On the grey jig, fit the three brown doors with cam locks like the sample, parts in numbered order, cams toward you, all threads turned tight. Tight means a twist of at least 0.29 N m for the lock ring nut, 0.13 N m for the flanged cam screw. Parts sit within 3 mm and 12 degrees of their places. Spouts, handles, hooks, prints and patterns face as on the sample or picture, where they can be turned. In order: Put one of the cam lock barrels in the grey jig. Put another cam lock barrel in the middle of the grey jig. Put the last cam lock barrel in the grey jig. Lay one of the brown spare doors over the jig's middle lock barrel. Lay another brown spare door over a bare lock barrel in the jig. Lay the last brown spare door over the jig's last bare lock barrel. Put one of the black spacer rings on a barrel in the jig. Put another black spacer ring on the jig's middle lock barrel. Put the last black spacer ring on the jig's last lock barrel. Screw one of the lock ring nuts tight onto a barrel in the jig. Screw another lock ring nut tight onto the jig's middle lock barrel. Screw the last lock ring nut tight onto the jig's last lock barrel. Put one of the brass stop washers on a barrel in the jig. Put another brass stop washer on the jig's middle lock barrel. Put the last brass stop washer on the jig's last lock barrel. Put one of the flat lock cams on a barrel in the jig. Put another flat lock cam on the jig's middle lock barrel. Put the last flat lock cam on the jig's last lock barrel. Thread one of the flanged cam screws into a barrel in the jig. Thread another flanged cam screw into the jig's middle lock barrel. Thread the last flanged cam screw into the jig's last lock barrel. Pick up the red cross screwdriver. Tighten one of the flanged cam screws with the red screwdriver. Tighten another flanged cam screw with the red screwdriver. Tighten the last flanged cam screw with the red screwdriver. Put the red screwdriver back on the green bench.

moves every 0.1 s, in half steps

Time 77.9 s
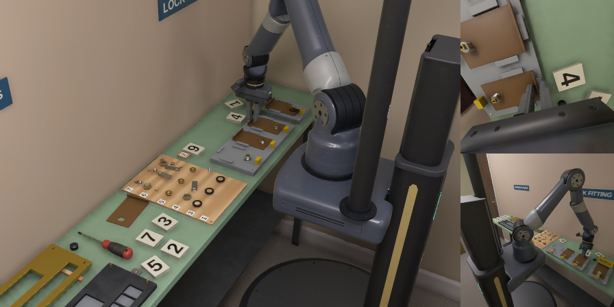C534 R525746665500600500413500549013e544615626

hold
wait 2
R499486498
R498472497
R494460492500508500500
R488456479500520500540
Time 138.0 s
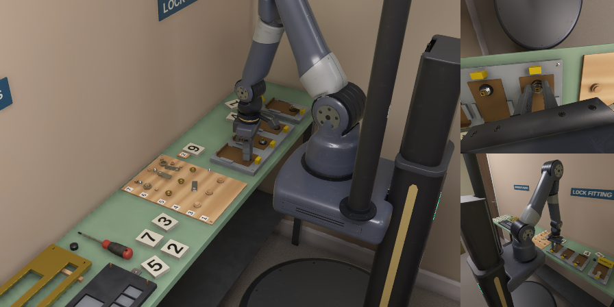C534 R519745609500600500469500405021e532604600

hold
R500500500500500500500
hold
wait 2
R500500500500500500511
hold
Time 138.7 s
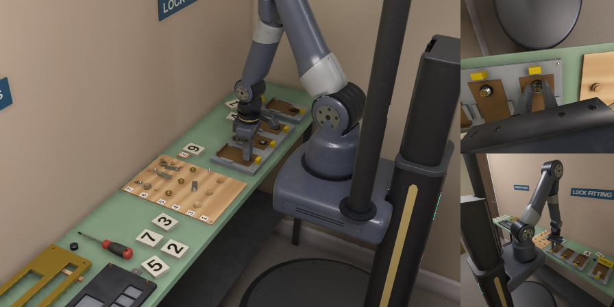C534 R519745609501600500469500405021e532604600

hold
hold
hold
hold
hold
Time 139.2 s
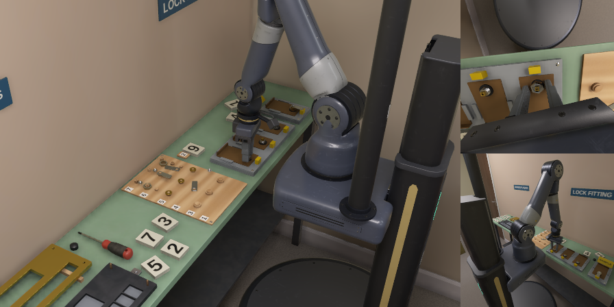C534 R519745609500600500469500405032e531604600

R503498500501470502500
R503498500500422503500
R502498499498392501500
R500500500500386500500
R500500500500384500500
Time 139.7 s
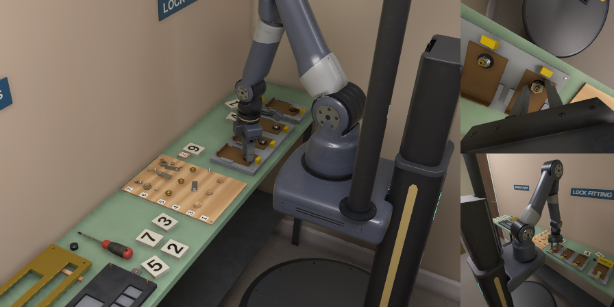C534 R519745609500600500538500407032e532604600

R500500500500384500500
R502498499498382501500
R502498499498382501500
R501500502498384501500
R501500502500382500500
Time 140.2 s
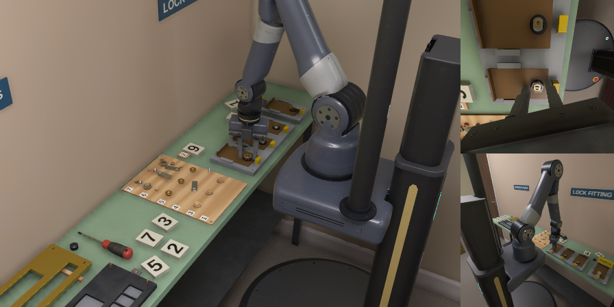C534 R519745609500600500600500491032e532604600

R502500499500384500500
R502500499500384500500
R500500500498382501500
R500498500498384501500
R501498502500384500500
